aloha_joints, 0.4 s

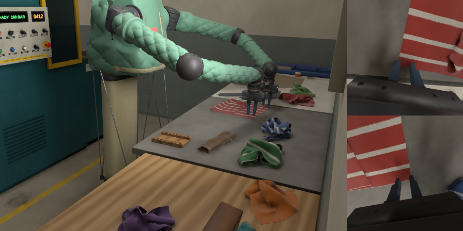R joints 72 19 -95 93 72 -80 -12, 727 82 831, -1 0 -100, 100 -4 -1, 23. L joints 70 55 -92 102 74 -74 -45, 742 327 828, 0 0 -100, -100 7 0, 24. Torso joints 756. Base. Camera 1228 -1631 1393, -48 82 -32, 86 51 2
[1.226, 0.957, -1.613, 1.773, 1.295, -1.287, -0.780, 0.22, 1.259, 0.338, -1.661, 1.627, 1.259, -1.401, -0.206, 0.21, 0.756, 0.000, 0.000, 0.000]

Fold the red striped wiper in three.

[1.216, 0.954, -1.614, 1.760, 1.289, -1.275, -0.788, 0.22, 1.244, 0.337, -1.664, 1.617, 1.239, -1.389, -0.175, 0.21, 0.756, 0.000, 0.000, 0.000]
